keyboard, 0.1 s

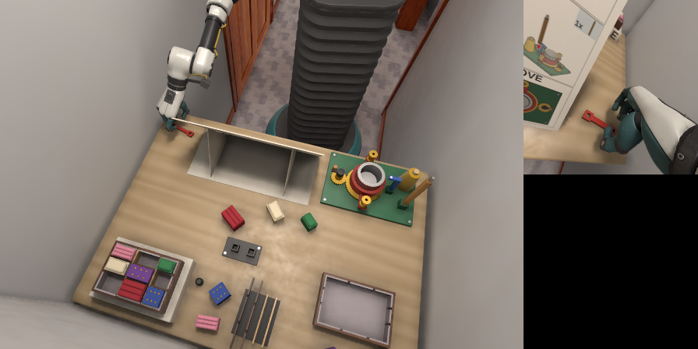R -294 907 644, 0 100 0, -51 0 -86, 20, tips 16 22 106, 17 72 108, 6 43 75, -10 41 66, -21 39 60. Base. Camera 953, 0 90 44, 100 1 0

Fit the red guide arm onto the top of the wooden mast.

> f11 x4 thumb 1 0 0 index 0 0 1 ring 0 -1 1 little 1 0 1
